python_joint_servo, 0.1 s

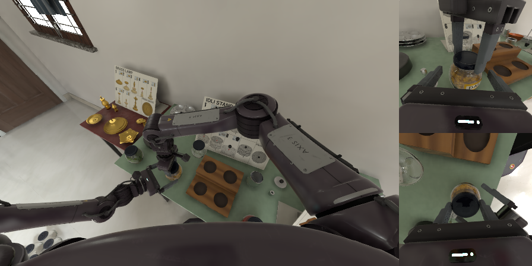R joints 85 -10 -106 75 -74 -1 102, 404 117 881, 0 0 -100, -96 28 0, 65. L joints 50 65 -121 105 37 17 -128, 394 135 850, 54 -80 -27, -83 -56 0, 110. Torso joints 777. Base. Head -3 52. Camera 131 -1 1482, 62 -3 -78, -5 -100 0
right.servo_j([1.482, -0.170, -1.857, 1.308, -1.288, -0.017, 1.775])
right.gripper.move(0.065)
left.servo_j([0.867, 1.142, -2.111, 1.827, 0.638, 0.299, -2.236])
left.gripper.move(0.110)
torso.move(0.777)
base.move(0.000, 0.000, 0.000)
head.move(-0.049, 0.899)

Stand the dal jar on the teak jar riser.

right.servo_j([1.483, -0.172, -1.858, 1.310, -1.289, -0.021, 1.778])
right.gripper.move(0.056)
